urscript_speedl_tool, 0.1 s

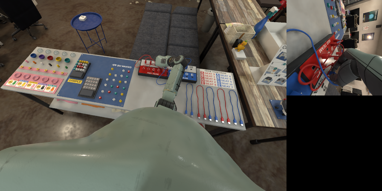R 150 736 695, 14 74 66, -98 1 20, 0, tips 18 43 148, 22 71 151, 8 54 76, -13 52 67. Base. Camera 801, 0 88 47, 100 0 0

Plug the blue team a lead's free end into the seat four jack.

speedl(in_tool([0.009, 0.021, 0.010, 0.00, 0.00, 0.00]), a=5)
rq_move(255)
set_thumb([0.012, 0.084, -0.052])
set_index([0.019, -0.084, -0.059])
set_middle([0.000, 0.000, 0.011])
set_ring([0.000, 0.000, 0.000])
set_base([0.000, 0.000, 0.00])
